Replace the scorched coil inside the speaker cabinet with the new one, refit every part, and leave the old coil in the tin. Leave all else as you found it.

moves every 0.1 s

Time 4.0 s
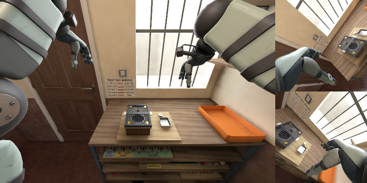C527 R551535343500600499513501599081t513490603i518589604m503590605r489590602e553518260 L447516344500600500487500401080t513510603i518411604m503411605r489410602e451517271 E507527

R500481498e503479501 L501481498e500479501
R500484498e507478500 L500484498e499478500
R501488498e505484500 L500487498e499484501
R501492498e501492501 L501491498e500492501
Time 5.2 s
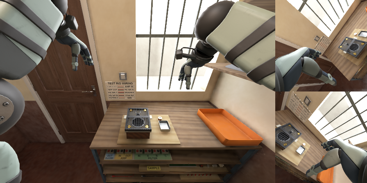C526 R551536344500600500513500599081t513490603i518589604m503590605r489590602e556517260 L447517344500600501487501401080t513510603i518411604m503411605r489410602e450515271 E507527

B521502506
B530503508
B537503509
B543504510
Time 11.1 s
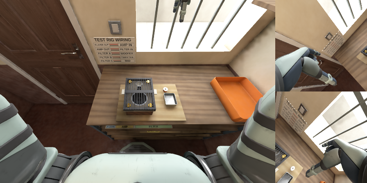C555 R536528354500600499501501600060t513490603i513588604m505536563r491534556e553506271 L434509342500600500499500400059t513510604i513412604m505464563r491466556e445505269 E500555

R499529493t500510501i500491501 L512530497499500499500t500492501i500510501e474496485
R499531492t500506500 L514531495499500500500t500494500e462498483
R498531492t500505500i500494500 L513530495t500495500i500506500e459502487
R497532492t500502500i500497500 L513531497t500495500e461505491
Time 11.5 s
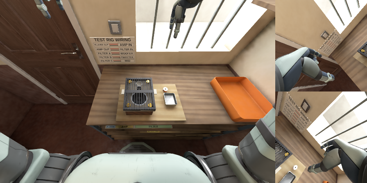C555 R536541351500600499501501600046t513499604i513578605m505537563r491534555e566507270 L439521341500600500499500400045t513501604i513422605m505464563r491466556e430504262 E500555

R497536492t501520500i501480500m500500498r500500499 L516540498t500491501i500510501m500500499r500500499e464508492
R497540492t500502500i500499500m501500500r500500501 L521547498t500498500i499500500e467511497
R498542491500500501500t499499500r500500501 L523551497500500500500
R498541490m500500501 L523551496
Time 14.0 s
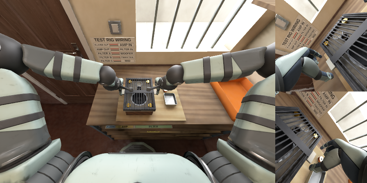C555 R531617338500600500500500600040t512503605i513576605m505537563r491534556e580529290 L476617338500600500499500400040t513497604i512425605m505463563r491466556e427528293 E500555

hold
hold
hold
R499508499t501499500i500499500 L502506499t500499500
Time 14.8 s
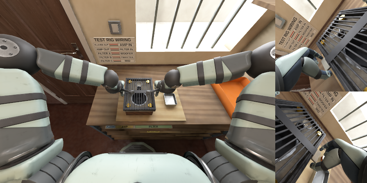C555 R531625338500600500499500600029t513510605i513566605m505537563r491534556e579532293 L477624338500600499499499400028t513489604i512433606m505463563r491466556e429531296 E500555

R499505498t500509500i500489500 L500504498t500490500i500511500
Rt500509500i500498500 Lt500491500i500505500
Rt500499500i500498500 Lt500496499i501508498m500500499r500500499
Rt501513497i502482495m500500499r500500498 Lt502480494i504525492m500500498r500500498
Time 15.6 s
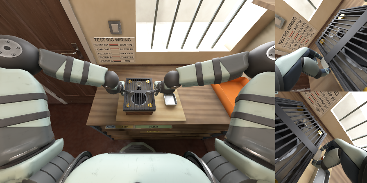C555 R531625337500600499499501600020t513517605i513562605m505537559r491534553e579533294 L477624338500600499499499400020t513483604i513437605m505463559r491466552e430532296 E500555

R499482498i508457477r500500498e505494494 L500483499m500500497r500500498
R499476498m500500497r500500498 L500476498r500500498
R500478498 L500478498
R500486499t504540482m500500498r500500498 L500486499t505461482m500500498r500499498
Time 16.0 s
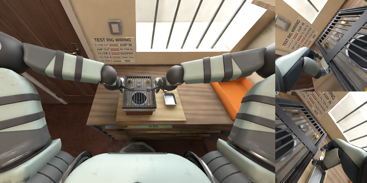C555 R531617338500600500499500600020t513517604i512562605m505537556r491534550e580530291 L477616338500600500499500400019t513482604i513437605m505463556r491466550e428527293 E500555

Rm500500498r500501498 L500495500
R500499501 Lm500500498r500499498
hold
Rm500501499r500501498 Lm500499498r500499498
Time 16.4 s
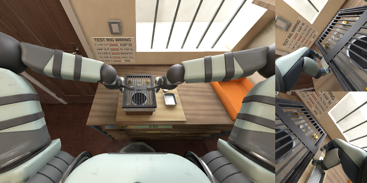C555 R531617338500600500499500600020t513517604i512562605m505537554r491535549e581529290 L477616338500600499499499400019t513482604i513437605m505463554r491465548e428527292 E500555

Re504507503
Re507513506
R499500499e507515507 L499499499
R487500499e492508509 L488500499
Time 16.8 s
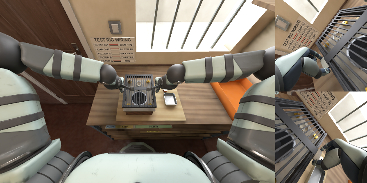C555 R530616338500600500499500600021t513517604i512562605m505538553r491536547e583533292 L476615338500600500499500400020t513482604i513437605m505462553r491464547e428526292 E500555

R472499499e474501512 L471500498
R455498498e457497515 L454499498
R443498498e446498515 L443499497
R440499498 L440500497
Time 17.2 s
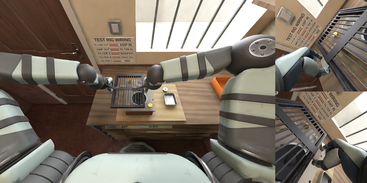C555 R511616338500600500499500600021t512517604i512562605m505538553r491536547e567532297 L457615338500600500499500400020t513482604i513437605m505462553r491464547e412529286 E500555

R441499498 L440500497e445522467
R443499498 L442499498e449526464
R444500498 L443500497
R444500499 L444501497
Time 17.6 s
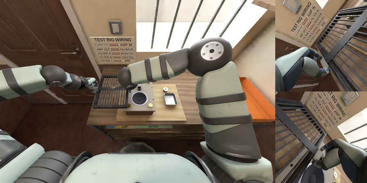C555 R486617337500600500499500600021t512517604i512562605m505538553r491536547e543534299 L432616338500600500499500400020t513482604i513437605m505462553r491464547e390539270 E500555

R445502499 L444503497
R455514499e458524498 L454514498
R469529499e468532503 L467529498
R483540500e478536506 L482540499499500501500
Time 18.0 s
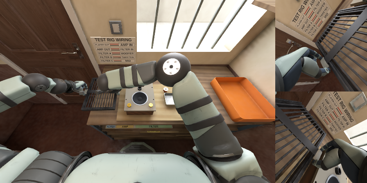C554 R469625338500600499499501600021t512517604i512562605m505538553r491536547e525543298 L415625338500600500500500400020t514482604i513437605m505462553r491464547e380552259 E500555

R493545500e485539508 L491545499
R498544499e492538508 L496543498
R500539499501500500500e495537507 L497539497
R501531499e496529504 L498530497
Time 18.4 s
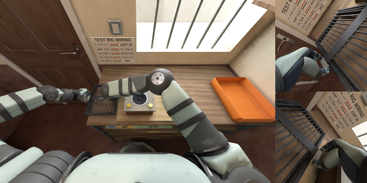C555 R466643337500600500499500600021t512517604i513562605m505538553r491536547e520558301 L412643337500600499500499400020t514482604i513437605m505462553r491464547e379559261 E500555

R502525499e496523502 L499524498
R503519499e498519502 L501518499
R504513499500501500500e499513501 L501512499
R504507500e500507500 L501506500
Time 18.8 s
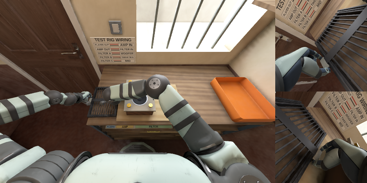C555 R466651337500600500500500600021t512517604i513562605m505538553r491536547e520566302 L412649338500600500499500400020t514483604i513437605m505462553r491464547e380561264 E500555

Re501504500
hold
hold
Rt504535486i506462483 L500502499t502465486i505538484
R503499501t501516497i502482496 Lt501484496i502517496
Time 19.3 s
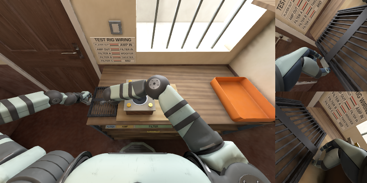C554 R466651338500600500500500600021t512516604i513562605m505538553r491536547e519567302 L412649338500600500500500400020t514483604i513437605m505462553r491464547e380561265 E500555

Rt500501500i500501500 L500501499t500501500i499500500
R503499500t499500500 Li500499500
R503498499t500501500i500501500 L501500498i500499500
R502495499t500500499i500501500 L502496499t500499500i500499500
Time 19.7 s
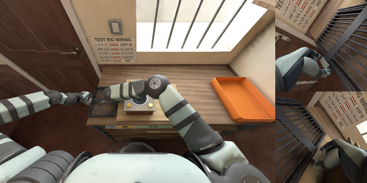C555 R466651337500600500500500600025t512514605i513564605m505538553r491536547e520566302 L412650338500600499500499400024t515485604i513435605m505462553r491464547e380561264 E500555

R501481499t500499499i500502500 L502482499t500501500i500498500
R501466499t500495499i500506500m500500502r500499502 L502466499t499505499i500494500m500500502r500501502
R502452498t500492500i500508500m500499505r500499504 L503451499t499509499i500492500m500500505r500501504
R503444498t500495500i500505500m500500505r500499504 L504444500t498506500i499495500m500502506r500502505
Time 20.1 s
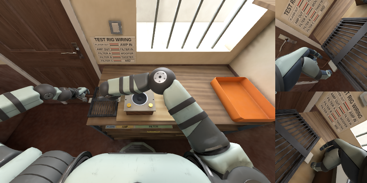C555 R467635338500600500500500600033t512508604i513571605m505537557r491535550e522558301 L412634338500600500500500400033t514491604i513428605m505463556r491465550e379558260 E500555

R508443496500501500500t500499501i500501500m500500505r500499505e509458492 L509445503500501500500t499502501i500499500m500501506r500501505
R517450492500503500500i500499500m500500504r500499504e511452488 L517452506500505500500t499499501i500502500m500500504r500501504e506480504
R533469484500510500500i500498500m500499503r500500504e512454485 L529470509500520500500i500503500m500499503r500500503
R547487478500516500500r500500502e513459483 L540487512500536499500m500500502
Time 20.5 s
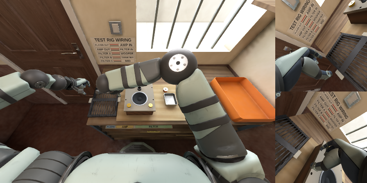C555 R477619333500600500510500600033t512508605i513570605m505536561r491534555e527539297 L421619341500600500479500402032t513492605i513430605m505463562r491466554e380551260 E500555

R555498475500519500500m500500501e514466484 L548497515500544499500r500500501
R555500475499518500500e515472487 L553499518500545499500
R556500476499518500500e515474486 L557499519500545500500
R556501476499517500500e516480489 L557499518500544499500
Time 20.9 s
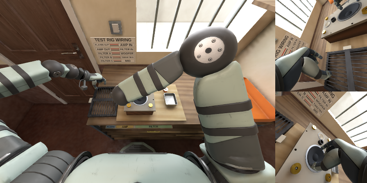C555 R500618323500600500536500593032t512508605i513570605m505537562r492534555e534526290 L444618348499600499423499436032t513491605i513430605m505464562r491466555e390545275 E500555

R555500475500517500500e515481487 L556500517500544499500
R552500476500517500500e514484489 L556499517501544499500
R539504481499513500500 L556499517501544499500
R525508487499508500500 L555499517500544499500
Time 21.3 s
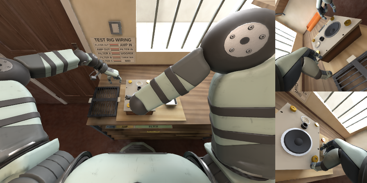C555 R519620314500600500555500584032t512508605i513570605m505537562r492534555e540519286 L467618356499600500400499496032t513491605i513430605m505464562r491466555e411544295 E500555

R512507494 L554500517500542499500
R505503498500501499500 L552500516500540499500
L541501512500531500500
R500499498 L528502506500522500500
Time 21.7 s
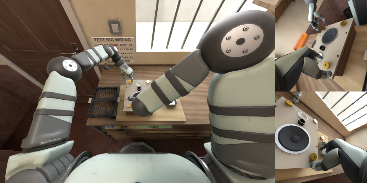C555 R520621313500600500556500583032t512508605i513570605m505537562r492534555e539520286 L486619361500600500412500547032t513491605i513430605m505464562r491466555e440552307 E500555

L514502502501511500500
L504501499501504500500
hold
hold
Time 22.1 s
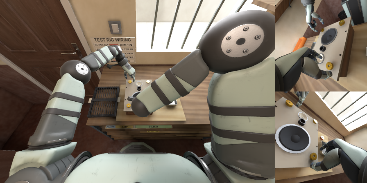C555 R520621313500600500556500583032t512508605i513570605m505537562r492534555e539520287 L488620362500600500415500553032t513491605i513430605m505464562r491466555e447556309 E500555

hold
hold
hold
R501500498 L500499497
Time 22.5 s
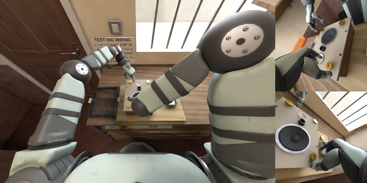C555 R520621313500600500556500583032t512508605i513570605m505537562r492534555e539520287 L488620362500600500415500553032t513491605i513430605m505464562r491466555e447557309 E500555

hold
hold
hold
R501505500t500502500i500497500 L500505499t500498500i500503500
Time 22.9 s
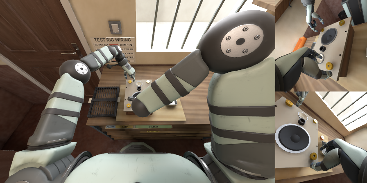C555 R521621313500600500556500583032t512509605i513570605m505537562r492534555e539520287 L488620362500600500415500552032t513491605i513430605m505464562r491466555e446556309 E500555

R502511500t500505500i500494500 L500512499t500495500i500506500
R501514500t500508500i500491500 L500514498t500492500i500509500
R500512500t500511500i500489500 L500511498t500489500i500511500
R500507499t500511500i500489500 L500507498t500489500i500511500
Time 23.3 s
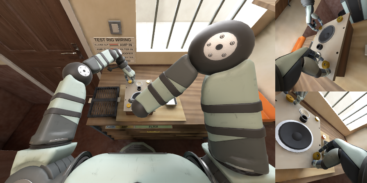C555 R521627314500600500556500583017t512518605i513559605m505537562r492534555e537523289 L488626362500600500415500552017t513482605i513441605m505464562r491466555e447559310 E500555

R501503498t500511500i500495500 L500504498t500489500i500505500
R501501498t500504500i500495500 Lt499496500i500505500
Rt500503499i500495499 L500500498500499500500t500497499i501505499
R501500499500498500500t501509497i502488497m500500498r500500498 L501500498500497500500t501491497i502511497m500500498r500500498
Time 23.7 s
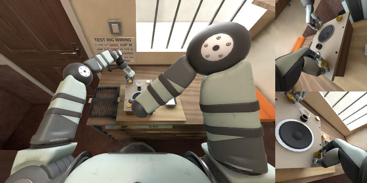C555 R521627314500600500556500583012t513522605i513556606m505537562r492534555e537524290 L488626362500600500414500552012t512479605i513445606m505464562r491466555e447560310 E500555

R501500499500494500500t502515495i503483494m500500497 L501500498500494500500t502484494i502516494m500500497
R500500499500492500500t501516495i503483494r500500497 L500499498500492500500t502483494i502516494r500500497
R500500499500490501500t500511497i501489497m500500497 L500499498500490500500t502482495i502516495m500500497
R500499499500481501500t500509497i501491497r500500498 L499499498500481500500r500500498
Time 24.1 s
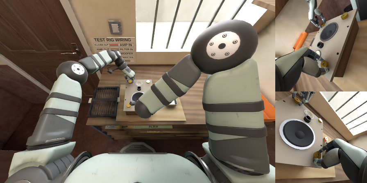C555 R521627314500600500544500590011t513522604i513554605m505537558r492534552e539523290 L488626362500600500408500539010t512478604i513446605m505464559r491466552e443557309 E500555

R500499499501470500500t501507498i501493498m500500497r500500498 L499499498500470500500m500500497r500500498
R500499499501463500500r500500498e543503508 L499500498500463500500r500500498
R500499499500460500500i501493498m500500497r500500498 L500500499500460501500
R501499499500460500500t500507499r500501498 L500500499500460501500t505484495i503517494m500500498r500499498
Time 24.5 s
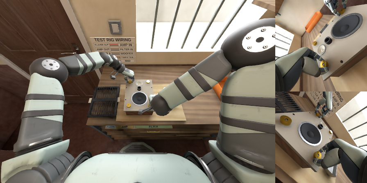C555 R521627314500600499490501600011t513522604i513555605m505537555r492534550e556524292 L488626362500600500401500485010t511477604i513446605m505464556r491466550e430552306 E500555

R501499499501463500500 L500500499500462501500
R501499499501465500500 L499500499501464500500
R501499499501464500500e576538489 L499500498501464500500m500499498r500499499
R501499499501462499500i501492498m500501499r500501499 L499500498500464501500
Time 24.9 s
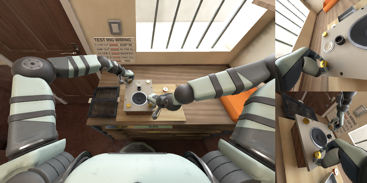C555 R521627314500600500442500581011t513523604i513555605m505537554r492535549e588535290 L488626362500600500423500436010t512477604i513445605m505463554r491465548e422549302 E500555

R501499499500461499500t500508498i502489497 L499500498500462501500
R501500498500456499500t500509497i502487496r500501499 L499500498500457501500
R500500498500451500500t499511497i502485496m500500499 L499500498500452501500
R501500498501449500500t500511497i503484495e503510503 L500499497500450501500
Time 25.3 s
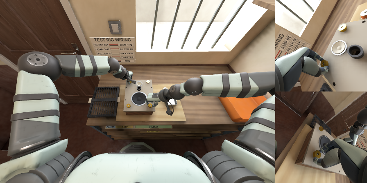C555 R521627314500600500404500529009t513525604i512556605m505538553r491536547e601544285 L488626362501600500477500403010t513476604i513445605m505463553r491465548e429545303 E500555

R501500497501448500500t500513496i503482494 L500499497500449501500
R501500497500448499500 L500499497500449501500
R501500497500448498500t500511496i503482494 L501499497500449502500e570505501
R502500497500448498500 L501499497500448502500e578504492
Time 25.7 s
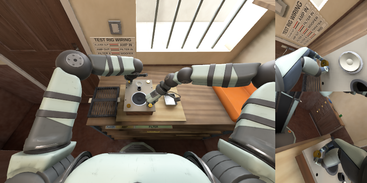C555 R520627314499600501411500455009t512526604i512556605m505538553r491536547e593543291 L488627362500600499549499413010t514476604i513445605m505463553r491465548e453546305 E500555

R502499497500452499500 L501498497501452501500e574509487
R503499497499470499500 L502497497501469500500
R503499498499488498500 L502497498
hold
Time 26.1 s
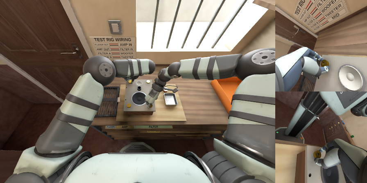C555 R520627313499600500433499426009t511526603i513557606m505538553r491536547e581539296 L488626362500600500577500437010t514476604i513445605m505463553r491465548e472548302 E500555

hold
R503500496500502498500t502508498i502486496 L502498498500502500500t501489497i502514496r500499499
R502500495500506498500t501503499i501495499 L501498499500506500500t500496499i500505499r500500499
R502499496500522499500t501500500i500501500 L501498500500522500500t500501500i500500499r500501500
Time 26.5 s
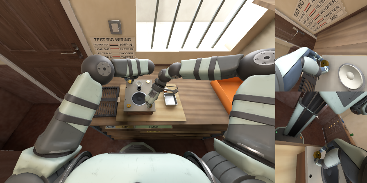C555 R520627313499600500428499431010t510524603i513557606m505538553r491536547e582539296 L488626362500600500572500431011t514477604i512444606m505463553r491464547e471547302 E500555

R502499497500538499500t501500500 L500498499500538500500i500499500r500501501
R502499497499548499500t501500500i500501500 L500499498500547500500t501500500r500500501
R500500498499551499500t501499500e536514481 L499500498500550499500t500501500i500499500
R499500500499551499500t500498500i500501500 L499500499499551499500t500502500i501499500
